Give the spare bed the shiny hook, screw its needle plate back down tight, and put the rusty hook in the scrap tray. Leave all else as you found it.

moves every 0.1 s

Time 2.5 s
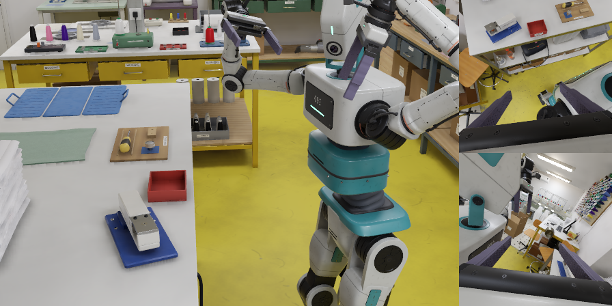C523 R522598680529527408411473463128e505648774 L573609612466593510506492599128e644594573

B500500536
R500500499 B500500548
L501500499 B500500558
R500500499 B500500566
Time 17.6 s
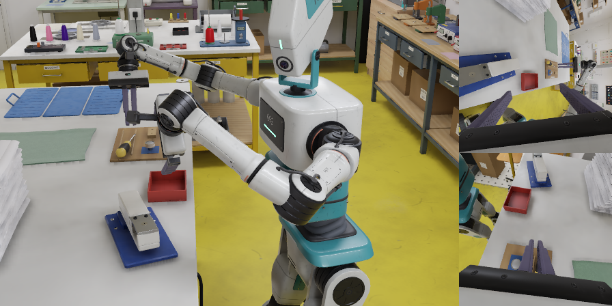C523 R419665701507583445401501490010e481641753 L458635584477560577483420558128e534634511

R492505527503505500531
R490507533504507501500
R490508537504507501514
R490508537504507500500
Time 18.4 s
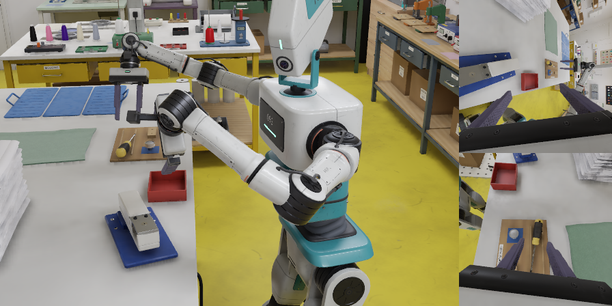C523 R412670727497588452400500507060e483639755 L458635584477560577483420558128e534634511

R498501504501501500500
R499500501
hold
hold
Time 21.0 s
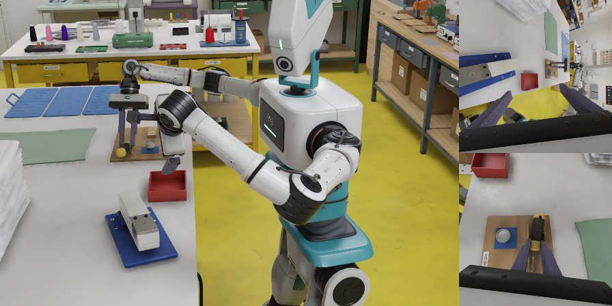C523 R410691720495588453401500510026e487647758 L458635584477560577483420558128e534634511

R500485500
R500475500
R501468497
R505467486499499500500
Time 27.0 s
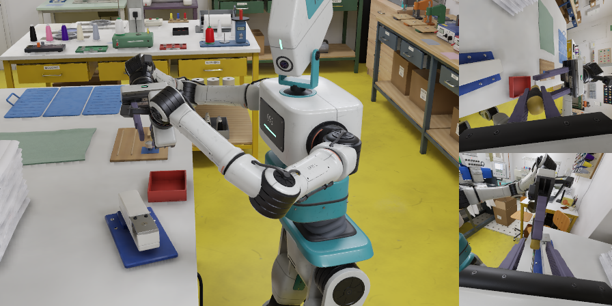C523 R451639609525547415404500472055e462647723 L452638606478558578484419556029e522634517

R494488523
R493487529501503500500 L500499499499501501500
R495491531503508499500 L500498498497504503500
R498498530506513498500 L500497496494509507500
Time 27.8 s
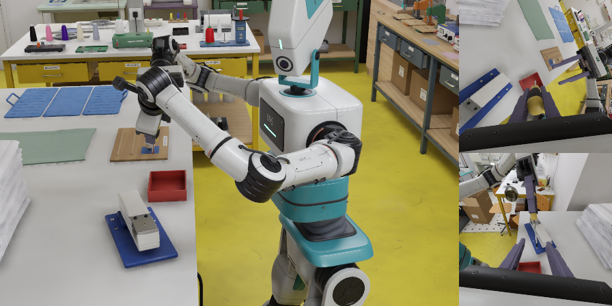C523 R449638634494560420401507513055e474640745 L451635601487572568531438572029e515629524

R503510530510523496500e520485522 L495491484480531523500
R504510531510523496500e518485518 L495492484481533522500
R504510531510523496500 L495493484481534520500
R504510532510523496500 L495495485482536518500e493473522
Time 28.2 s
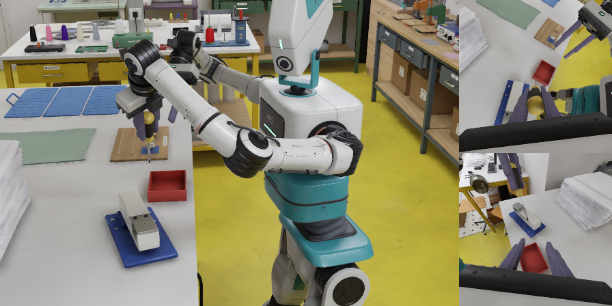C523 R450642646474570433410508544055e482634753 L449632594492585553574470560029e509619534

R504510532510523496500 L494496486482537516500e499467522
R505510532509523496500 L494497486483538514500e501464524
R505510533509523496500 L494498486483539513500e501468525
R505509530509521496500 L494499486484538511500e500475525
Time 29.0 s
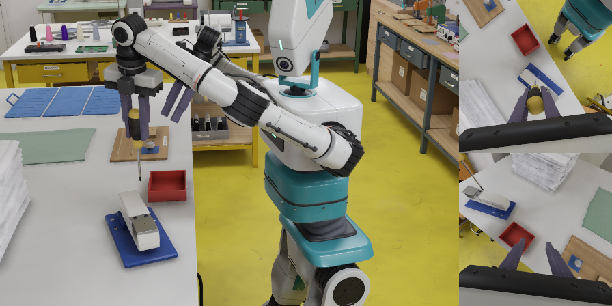C523 R454648668454584471447500585055e484627754 L444630584498599514594507466029e508599552

L498500497497507502500e501496503
hold
L500500500499501500500
hold
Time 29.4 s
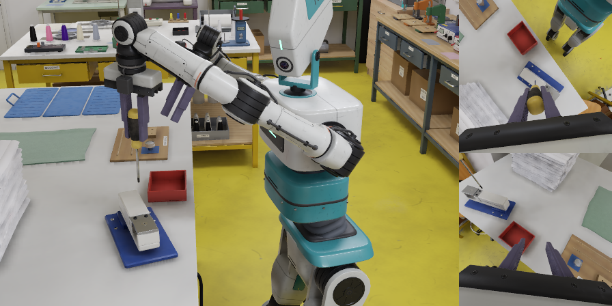C523 R454648668454584471447500585055e484627754 L444630583497599511591507460029e509598553

L500500500500500500500
hold
L500500498500503500500
L499501494499510500500
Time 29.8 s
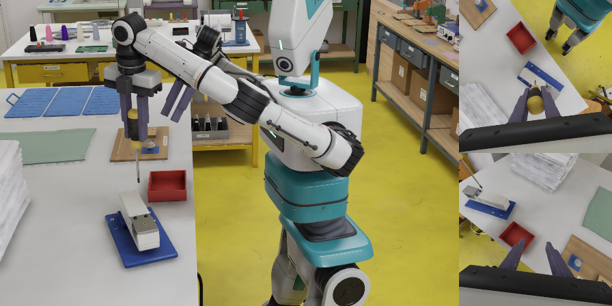C523 R454648668454584471447500585055e484627754 L443630582497599511590507456029e509598553

L498502489497521501500
L498504483494532502500e500497502
L498506478493540502500e500497500
L497508476494543501500e499502498
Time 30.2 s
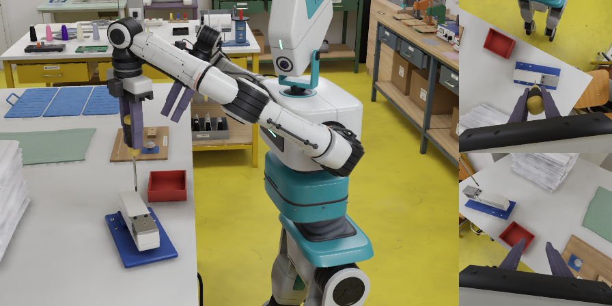C523 R454648668454584471447500585055e484627754 L443632574499600504557504418029e508598554

L497509477495539500500
L498508482497531500500
L499505488498521500500
L499502495498510500500
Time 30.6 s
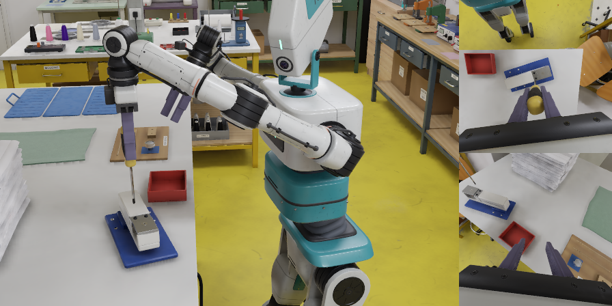C523 R454648668454584471447500585055e484627754 L442635567500600500520500402029e508600551

L499500499499503500500
L500500500
hold
hold
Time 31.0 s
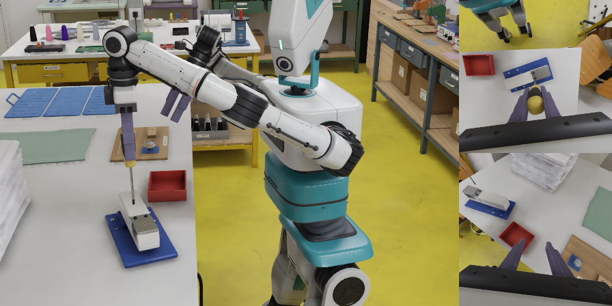C523 R454648668454584471447500585055e484627754 L442635567500600500518500402029e508600552

hold
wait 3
L500505500
L500510500
L500516500
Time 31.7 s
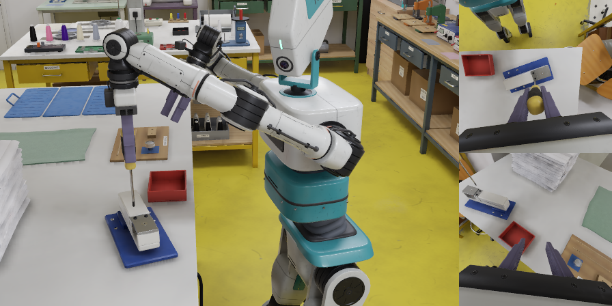C523 R454648668454584471447500585055e484627754 L442637567500600499518499402029e508601550

L500518500
L501515500
L501510500
L500505500
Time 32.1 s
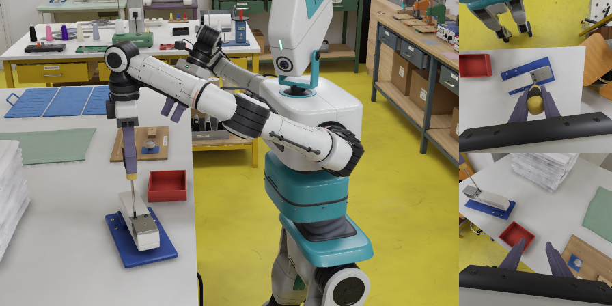C523 R454648668454584471447500585055e484627754 L442644567500600500518500402029e509603546

L500503500
hold
hold
L500501500
L500502500
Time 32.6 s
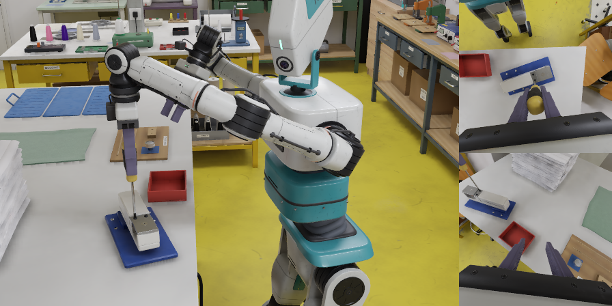C523 R454648668454584471447500585055e484627754 L442645567500600500519500402029e509604545

hold
L499503500
hold
hold
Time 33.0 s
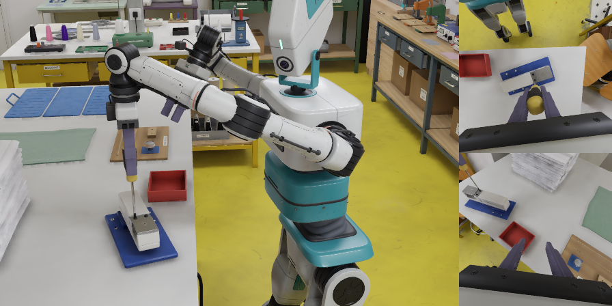C523 R454648668454584471447500585055e484627754 L442645567500600499519499402029e509604545

L500503500501478500500
L500503500501455500500
L500503500501447500500
L499503500500446500500e503494501
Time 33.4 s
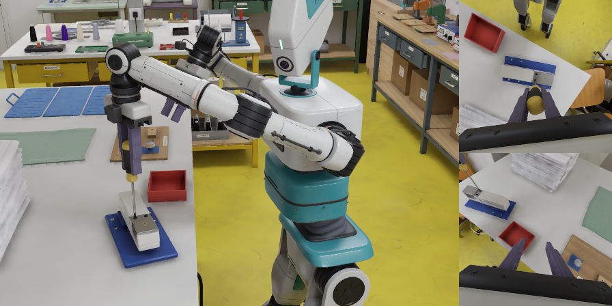C523 R454648668454584471447500585055e484627754 L442645567500600500572500431029e509603545

L499503500500445500500
L499503499500445500500
L499503499500445500500
L499503499500445499500
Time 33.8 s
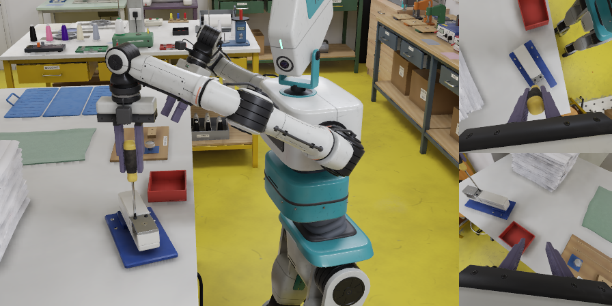C523 R454648668454584471447500585055e484627754 L442645567500600500600500506029e510601546

L499503499500446499500
L500503499500446500500e504493502
L500503499499445500500
L500503499499445499500
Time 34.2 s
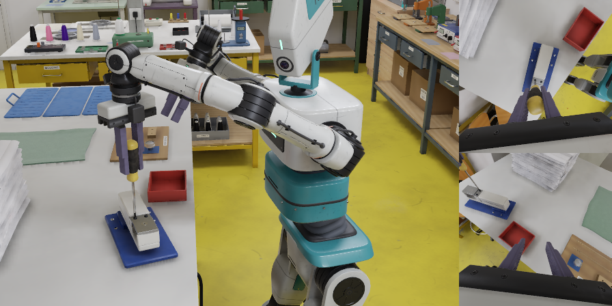C523 R454648668454584471447500585055e484627754 L442645568499600500564500577029e512598547

L500503498500445499500
L500503498500445499500
L500503498500446499500
L501503499499449499500e502493505
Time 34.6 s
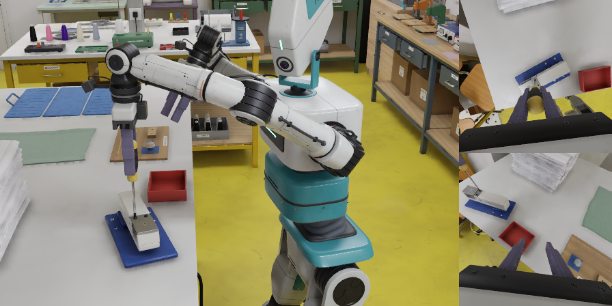C523 R454648668454584471447500585055e484627754 L442645567499600501489499599029e512597548

L501503499499468499500
hold
L501503499499498498500
hold
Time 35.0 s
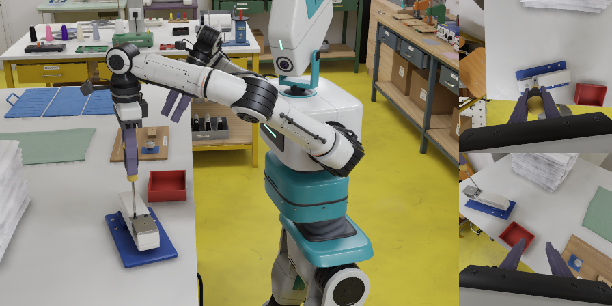C523 R454648668454584471447500585055e484627754 L442645567499600500470499595029e513595549

hold
L500502500500478499500
L499502500500456499500
L499502501500449499500
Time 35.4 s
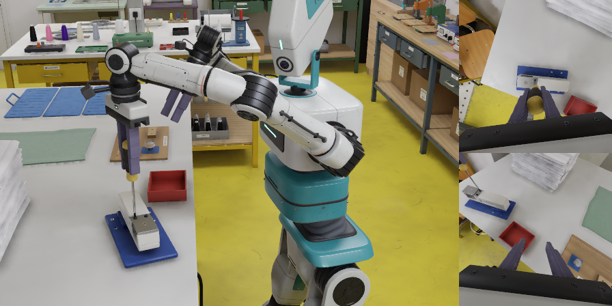C523 R454648668454584471447500585055e484627754 L441645567499600500442500581029e513594550

L499502501500448499500
L500502501501448499500e502493507
L500502501501448500500
L500502501501447500500
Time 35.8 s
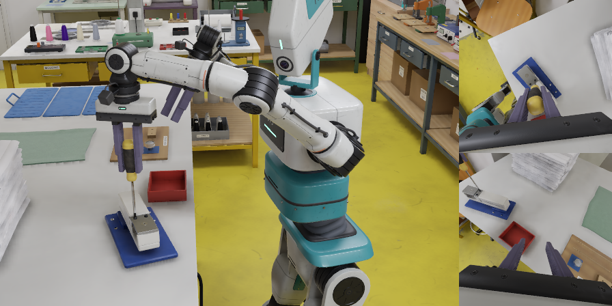C523 R454648668454584471447500585055e484627754 L441645567499600499400499507029e514592552

R500501500 L500502501501451499500e499500502
L499502501501470499500
L500502502501489500500
hold
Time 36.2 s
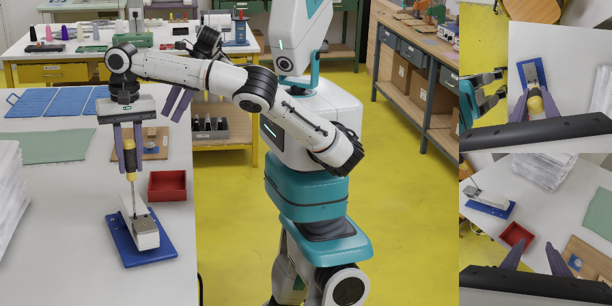C523 R454648668454584471447500585055e484627754 L441645567500600499405499470029e514591553

hold
L499498500501504499500
L499494499501511499500
L500494499501530500500
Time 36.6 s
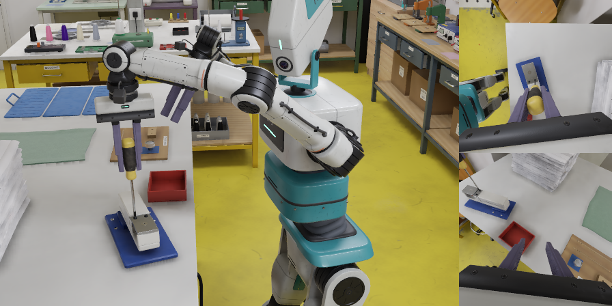C523 R454648668454584471447500585055e484627754 L441644567501600500403500477029e513592554

L500497500500548501500
L500500500500555500500
L500500501500557500500
L499499501500557500500
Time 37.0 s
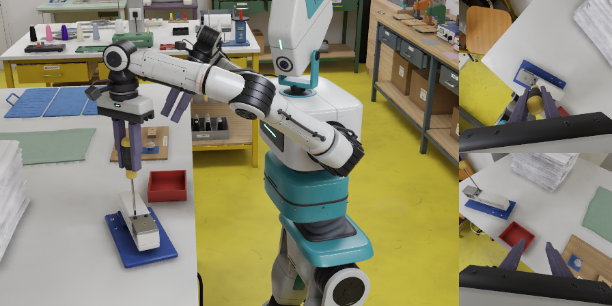C523 R454648668454584471447500585055e484627754 L441643567500600500421500561029e512594551

L500499500500557501500
L501500500500557501500
L501501501500557500500
L500500501499557500500
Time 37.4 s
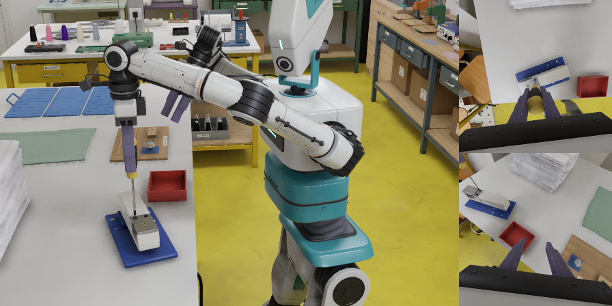C523 R454648668454584471447500585055e484627754 L441643568500600500495500600029e511597549

L500500501499558500500e499503499
L501500500500558500500
L501499500500557500500
L501500499500557500500
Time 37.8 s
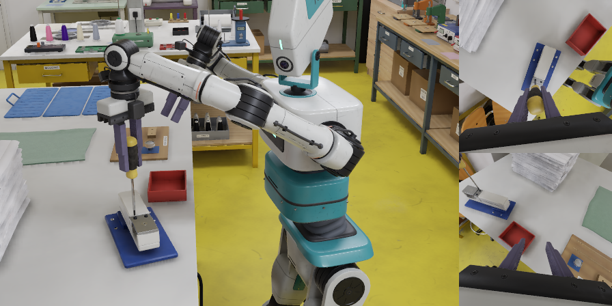C523 R454648668454584471447500585055e484627754 L441643568500600500573500569029e510599548

L501500500500557500500
L501500500500557500500
L501500500500558500500
L501500499499558500500e499502499
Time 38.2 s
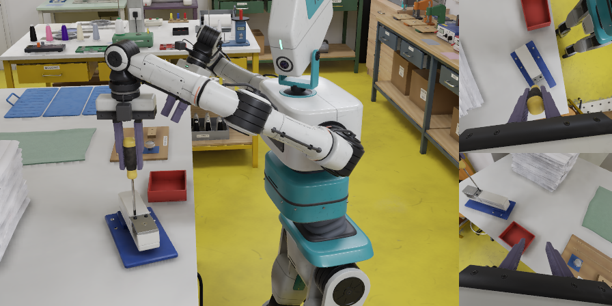C523 R454648668454584471447500585055e484627754 L442643568500600500599500488029e509601546

L500500499499557500500
L500499499500557500500
L500500499500557500500
L500500499499557500500
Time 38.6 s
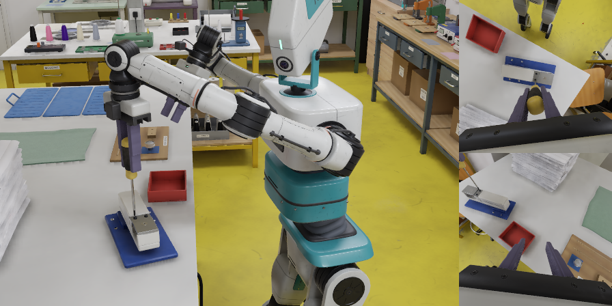C523 R454648668454584471447500585055e484627754 L442643567500600500556500417029e509603546

L500501500499554500500
L500504500500534500500
L500507500500508500500
L500505500500477500500e502497499
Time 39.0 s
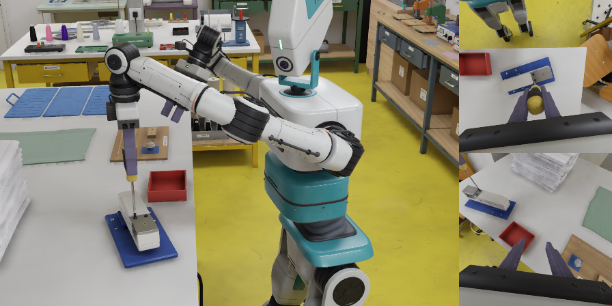C523 R454648668454584471447500585055e484627754 L442645567500600500525500403029e508605545

L500502500500454500500
L500502501500444500500
L500501501500442500500
L499501501500441500500
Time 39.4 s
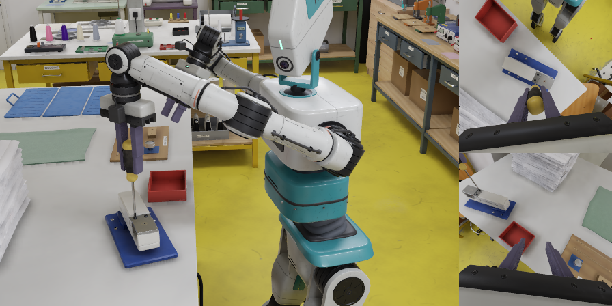C523 R454648668454584471447500585055e484627754 L442645567500600500588500453029e509603545

L499501500500441500500
L499501500500442500500e503494502
L499501500500442500500
L499501500500442500500
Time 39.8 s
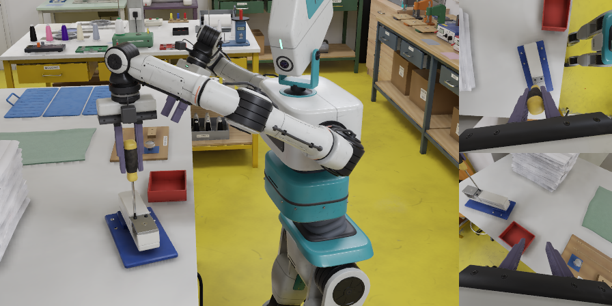C523 R454648668454584471447500585055e484627754 L442645568500600500592500538029e510601546

L499501500500441500500
L499501500500441500500e503494503
L499502500500442500500
L499502500500442500500
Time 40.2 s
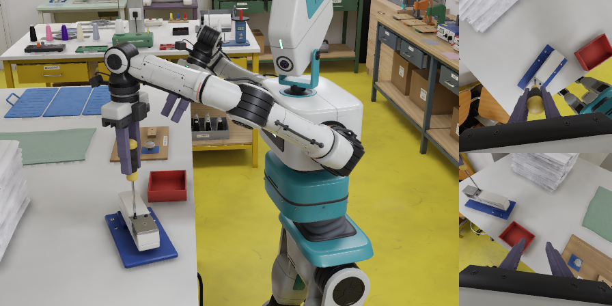C523 R454648668454584471447500585055e484627754 L441645568500600500529500596029e511599548

L499502500500442500500
L499502500500442500500e503493504
L499502499500442500500
L499502499500442500500
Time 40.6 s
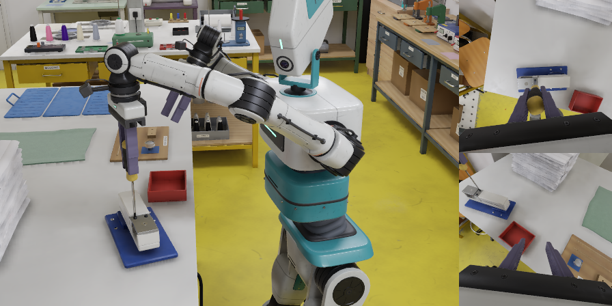C523 R454648668454584471447500585055e484627754 L441645567500600500445500583029e512596549

L499502499500442500500
L500502499500442500500
L500502499500441500500e503493506
L500502499500441499500
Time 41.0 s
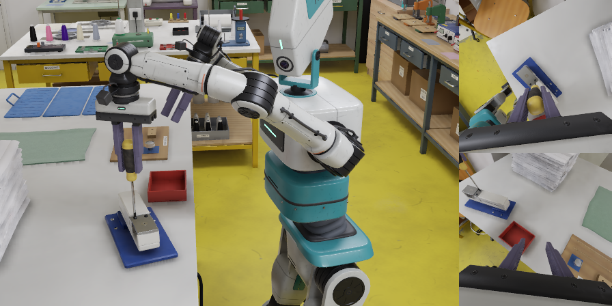C523 R454648668454584471447500585055e484627754 L441645567500600500401500510029e513593551

L500502500500446499500
L500502500500467500500
L500502500500488500500
hold
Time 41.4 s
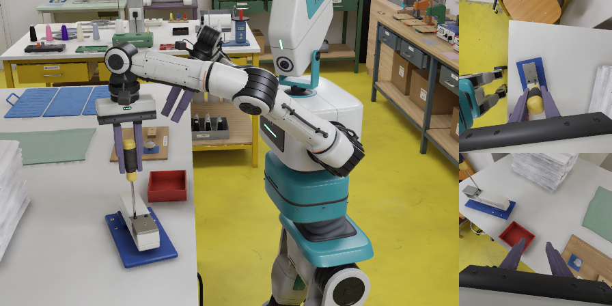C523 R454648668454584471447500585055e484627754 L441645567500600500405500469029e514592552

hold
L500498500500505500500
L500494500500512500500
L499494500500530500500
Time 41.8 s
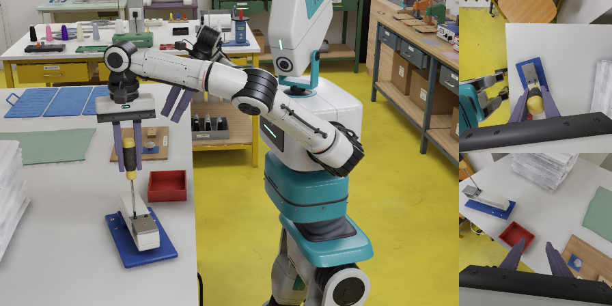C523 R454648668454584471447500585055e484627754 L441643567500600500402500483029e514592553

L499497502500548500500
L500499501500556500500
L500500500500557500500e499503497
L500500500500557500500
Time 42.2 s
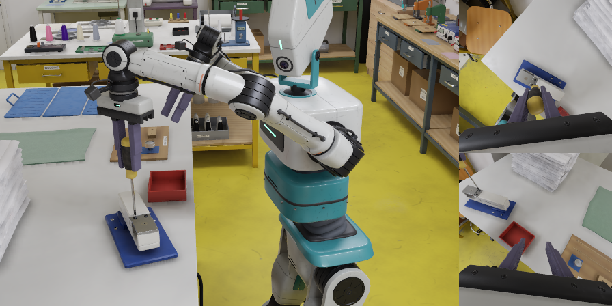C523 R454648668454584471447500585055e484627754 L441643567500600500421500561029e512594551

L500500501500557501500
L500500501500557501500
L501500501500557500500
L501499501500557500500
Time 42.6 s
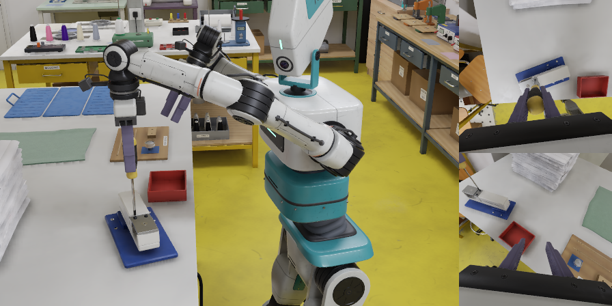C523 R454648668454584471447500585055e484627754 L441643568500600500495500600029e511597550

L501499501500557500500
L501500500500558500500
L501500500500558500500e500502498
L501500500500557500500
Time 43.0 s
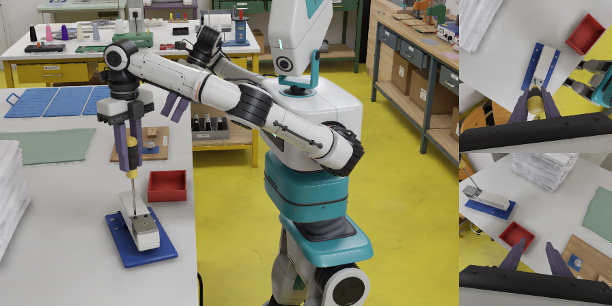C523 R454648668454584471447500585055e484627754 L442643568500600500565500576029e510599548

L501500500499557500500
L501500499500557500500
L500500499500557500500
L500500499500558500500
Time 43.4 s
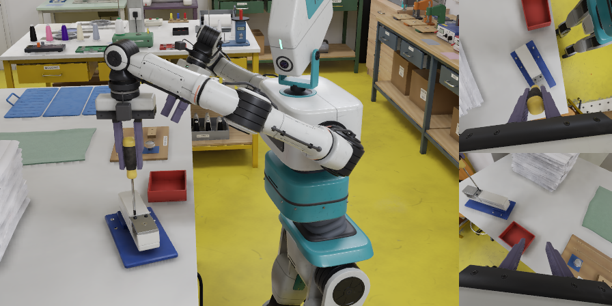C523 R454648668454584471447500585055e484627754 L442643567500600500600500500029e510601547

L501500500500558500500
L500499499500557500500
L500500499499557500500
L500500499499557500500e501501500
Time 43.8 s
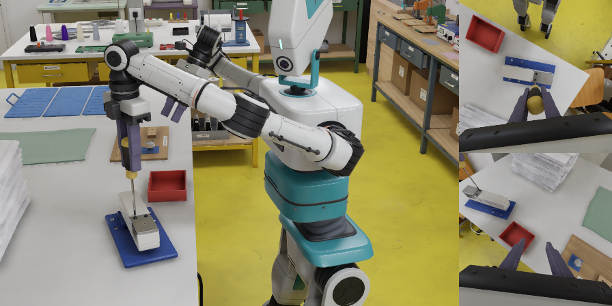C523 R454648668454584471447500585055e484627754 L442643567500600500565500424029e508603546

L500500499500554500500
L500503500500534500500
L500508500500508500500
L500506500500477500500
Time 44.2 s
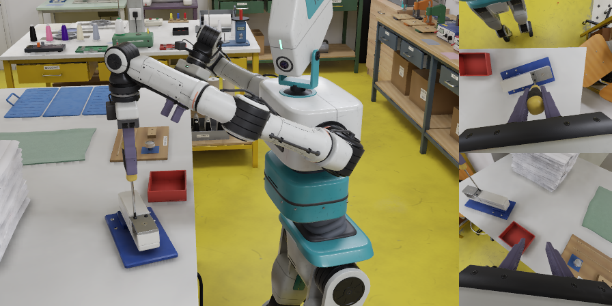C523 R454648668454584471447500585055e484627754 L442645567500600500525500403029e508604545

L500502501500454500500
L500501501500443500500
L500501501500441500500
L500502501500441500500
